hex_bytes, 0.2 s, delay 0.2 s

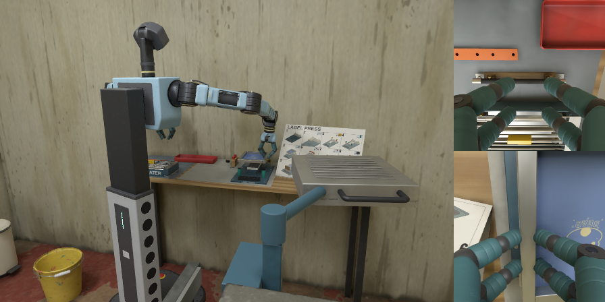R 213 461 1704, -8 100 3, -96 -9 27, 8, tips 18 -14 129, 19 11 129, -19 11 131, -19 -14 130. L -385 396 1950, 0 100 0, 96 0 -28, 29, tips 19 22 131, 19 -23 131, -19 -23 131, -19 22 131. Base. Camera 1426, 0 25 97, 100 2 0

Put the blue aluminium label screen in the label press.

7FC7F782A800800800FFF800800800800800800800800800800800800800800800800800800BD3800800800800800800800800800800800800800800800
